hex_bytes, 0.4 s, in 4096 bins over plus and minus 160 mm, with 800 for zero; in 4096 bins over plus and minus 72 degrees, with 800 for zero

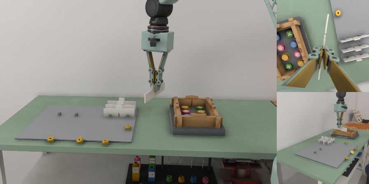R 77 368 1303, -2 100 0, -90 -2 43, 3. Base. Camera 530, 0 29 96, 100 0 0

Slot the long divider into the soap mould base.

67B39780D804802643FFF800800800
